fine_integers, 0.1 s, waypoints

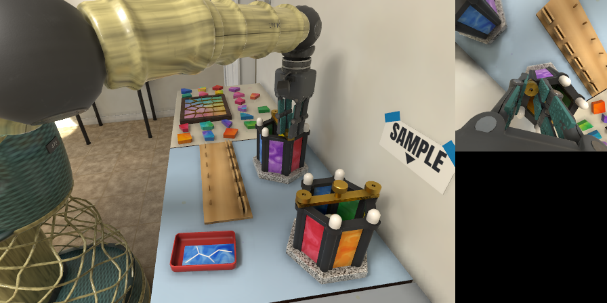R 862 -118 174, -1 0 -100, -56 83 0, 22. Camera 650 -689 480, 7 84 -53, 99 -11 -5
86192,-11835,17399,9269,-29952,45,2231

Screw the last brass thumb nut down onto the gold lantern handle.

86166,-11825,17322,9084,-29988,42,1774
